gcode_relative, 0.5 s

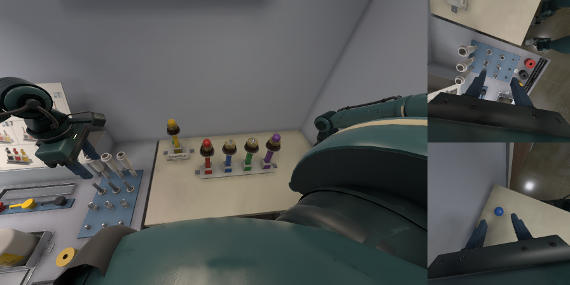R 154 -616 85, -47 -8 -88, -18 98 0, 52. L 486 119 259, 0 0 -100, -94 34 0, 54. Base. Head -31 47. Camera 97 -41 618, 58 -35 -73, -52 -85 0

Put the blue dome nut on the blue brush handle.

T1 G91 G1 X-4.6 Y-1.4 Z-9.4
